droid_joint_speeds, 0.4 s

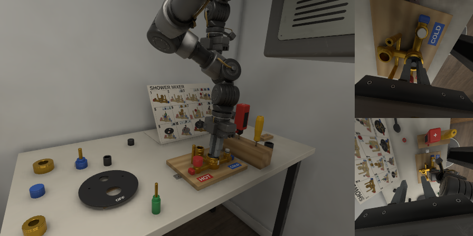R joints 109 -5 -109 84 -72 21 74, 513 24 359, 0 0 -100, -96 -27 0, 37. L joints 75 2 -122 102 -67 -19 -70, 363 82 76, -1 10 -100, -98 -17 -1, 15. Torso joints 918. Base. Camera -144 478 386, 87 -41 -29, -42 -91 4

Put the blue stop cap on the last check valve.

[0.00, 0.00, 0.00, 0.00, 0.00, 0.00, 0.00, 0.66, 0.05, 0.02, 0.03, 0.08, -0.04, 0.02, 0.07, 0.75, 0.000, 0.000, 0.000, 0.000]
